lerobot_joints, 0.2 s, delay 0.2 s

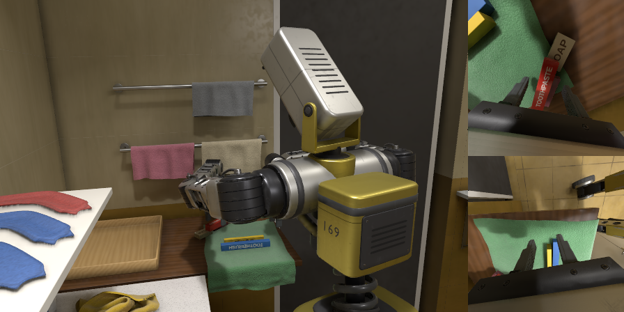R joints 84 30 -92 107 84 -87 -7, 400 -77 82, 0 0 -100, -100 9 0, 41. L joints 75 4 -71 42 66 -90 -28, 586 76 46, 0 0 -100, 89 46 0, 66. Torso joints 411. Base. Camera -528 501 571, 89 -41 -23, -42 -91 -3
{"right_j1.pos": 84.2, "right_j2.pos": 29.8, "right_j3.pos": -91.6, "right_j4.pos": 106.8, "right_j5.pos": 83.7, "right_j6.pos": -87.3, "right_j7.pos": -7.5, "right_grip.pos": 37, "left_j1.pos": 74.6, "left_j2.pos": 4.1, "left_j3.pos": -70.8, "left_j4.pos": 41.6, "left_j5.pos": 66.2, "left_j6.pos": -90.1, "left_j7.pos": -27.8, "left_grip.pos": 60, "t1.pos": 411.3, "forward.pos": 0.0, "left.pos": 0.0, "turn_left.pos": 0.0}

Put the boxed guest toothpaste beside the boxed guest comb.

{"right_j1.pos": 84.1, "right_j2.pos": 29.8, "right_j3.pos": -91.6, "right_j4.pos": 106.8, "right_j5.pos": 83.7, "right_j6.pos": -87.3, "right_j7.pos": -7.4, "right_grip.pos": 37, "left_j1.pos": 73.5, "left_j2.pos": 3.8, "left_j3.pos": -70.9, "left_j4.pos": 40.8, "left_j5.pos": 65.7, "left_j6.pos": -88.8, "left_j7.pos": -28.1, "left_grip.pos": 57, "t1.pos": 411.3, "forward.pos": 0.1, "left.pos": 0.0, "turn_left.pos": 0.0}
